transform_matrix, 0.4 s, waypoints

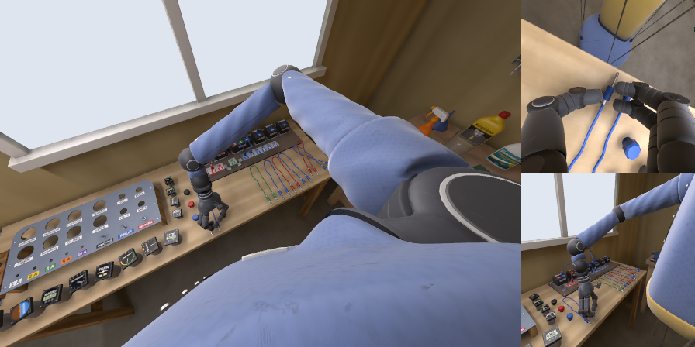R 447 57 23, -40 4 -91, -42 88 22, 16, tips 0 -20 158, 15 19 160, -15 19 160. Base. Head -24 57. Camera 122 -32 861, 50 -22 -84, -40 -92 0
matrix: -0.811 -0.424 -0.403 0.447 -0.477 0.878 0.038 0.057 0.338 0.223 -0.914 0.023; gripper: 0.016; thumb: 0.000 -0.020 0.158; index: 0.015 0.019 0.160; middle: -0.015 0.019 0.160
base: 0.000 0.000 0.000
head: -0.411 0.988

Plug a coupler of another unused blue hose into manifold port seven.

matrix: -0.778 -0.423 -0.464 0.445 -0.492 0.870 0.031 0.057 0.391 0.253 -0.885 0.022; index: 0.015 0.018 0.160
head: -0.409 0.987
